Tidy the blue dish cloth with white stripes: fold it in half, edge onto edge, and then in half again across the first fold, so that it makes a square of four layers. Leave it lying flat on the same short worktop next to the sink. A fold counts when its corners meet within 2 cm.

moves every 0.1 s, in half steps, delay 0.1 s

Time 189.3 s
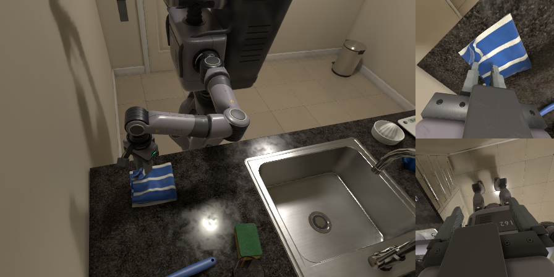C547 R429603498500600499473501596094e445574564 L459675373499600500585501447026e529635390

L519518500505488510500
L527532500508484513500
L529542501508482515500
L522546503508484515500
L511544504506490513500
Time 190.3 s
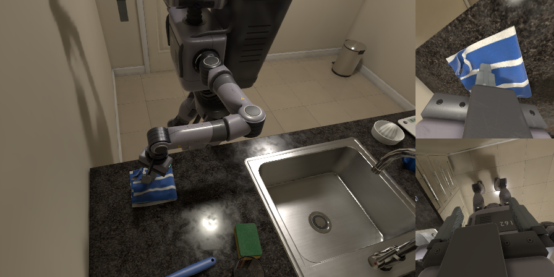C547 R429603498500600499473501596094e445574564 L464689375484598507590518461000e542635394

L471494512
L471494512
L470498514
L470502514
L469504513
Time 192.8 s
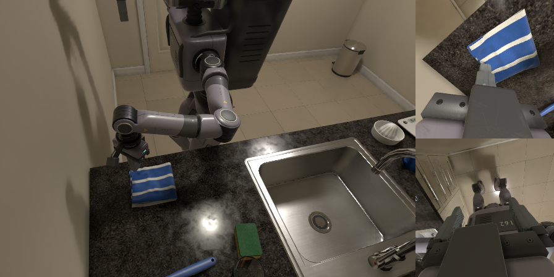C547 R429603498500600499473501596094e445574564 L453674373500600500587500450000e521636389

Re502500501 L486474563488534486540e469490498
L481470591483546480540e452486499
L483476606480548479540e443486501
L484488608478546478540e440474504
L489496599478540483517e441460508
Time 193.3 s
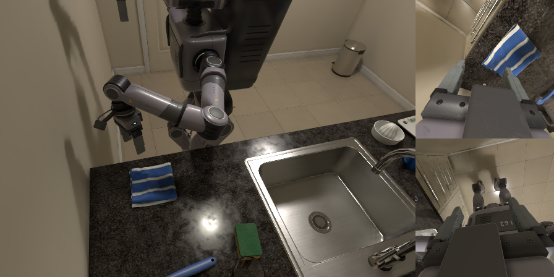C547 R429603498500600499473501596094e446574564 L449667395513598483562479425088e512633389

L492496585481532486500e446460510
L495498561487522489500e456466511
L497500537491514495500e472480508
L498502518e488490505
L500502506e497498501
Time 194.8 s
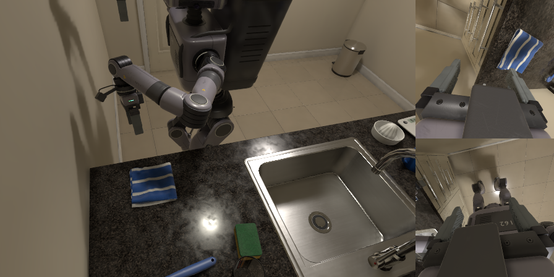C547 R429603498500600499473501596094e446574564 L447667412516593466541463417094e499624391

done
